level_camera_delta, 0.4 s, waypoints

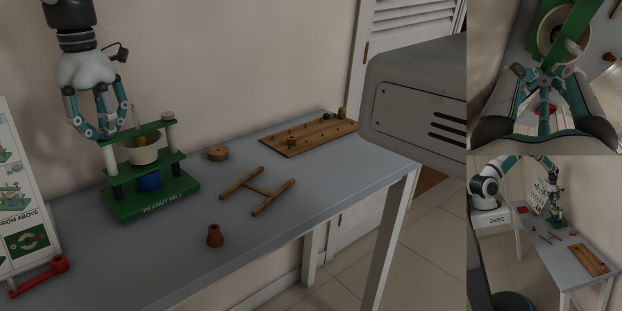R -263 253 568, 1 100 0, 20 0 -98, 23, tips 0 -19 146, 18 -6 147, 12 16 147, -12 16 146, -19 -6 147. Base. Camera 1288, -2 49 87, 100 4 0

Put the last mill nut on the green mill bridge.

R500501500500570501485t500509495i485503492m488488491r508488492l517505490 B500500500
